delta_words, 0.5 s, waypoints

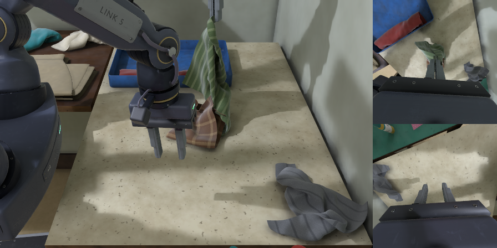R -31 480 570, 10 99 0, -97 10 21, 36. L 72 337 915, 6 100 0, 84 -5 -54, 3. Base. Camera 611, 0 59 81, 100 0 0

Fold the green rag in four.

R right 0 L left 7 up 7 near 1 ccw 1 open 1
